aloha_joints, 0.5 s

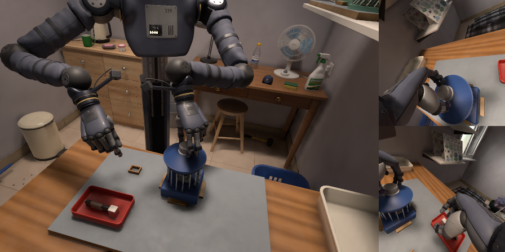R joints 27 58 -43 117 39 -49 59, 521 -203 209, 10 37 -92, 99 0 10, 17, tips 15 24 124, 15 70 125, 7 43 74, -10 41 66, -22 39 59. L joints 52 10 -66 95 16 -98 74, 553 -10 208, 0 -1 -100, -98 -19 0, 47, tips 15 -16 124, 24 -78 126, 6 -77 125, -10 -40 66, -21 -39 59. Torso joints 784. Base. Camera 1008 -162 614, -78 27 -57, 29 96 6
[0.908, 0.179, -1.148, 1.656, 0.271, -1.702, 1.295, 0.49, 0.015, -0.016, 0.124, 0.024, -0.078, 0.126, 0.006, -0.077, 0.125, -0.010, -0.040, 0.066, -0.021, -0.039, 0.059, 0.479, 1.013, -0.754, 2.044, 0.685, -0.862, 1.025, 0.18, 0.015, 0.024, 0.124, 0.015, 0.070, 0.125, 0.007, 0.043, 0.074, -0.010, 0.041, 0.066, -0.022, 0.039, 0.059, 0.784, 0.000, 0.000, 0.000]

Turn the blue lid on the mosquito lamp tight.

[0.909, 0.179, -1.149, 1.654, 0.273, -1.703, 1.291, 0.36, 0.015, -0.022, 0.124, 0.024, -0.070, 0.126, 0.006, -0.070, 0.125, -0.010, -0.040, 0.066, -0.021, -0.039, 0.059, 0.479, 1.013, -0.754, 2.045, 0.684, -0.863, 1.025, 0.17, 0.015, 0.024, 0.124, 0.015, 0.069, 0.125, 0.007, 0.043, 0.074, -0.010, 0.040, 0.066, -0.021, 0.039, 0.059, 0.784, 0.000, 0.000, 0.000]
